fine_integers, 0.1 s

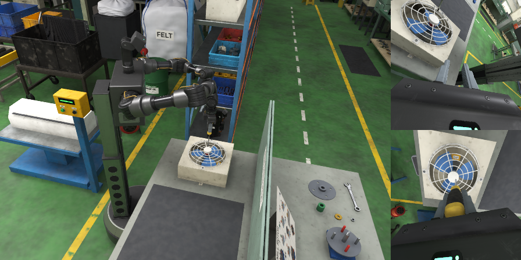R 522 -191 324, 0 0 -100, 1 -100 0, 29. L 493 101 280, -39 -75 -54, -89 15 43, 30. Base. Camera 227 -1582 1363, 12 79 -60, 99 -12 4
52202,-19103,32355,-31373,-123,-45,2894,49321,10072,28025,15705,-14793,3212,2995,0,0,0

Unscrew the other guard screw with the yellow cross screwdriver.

51035,-22300,32438,-30544,7206,-56,0,49289,10073,28027,15716,-14802,3211,2995,6,0,1
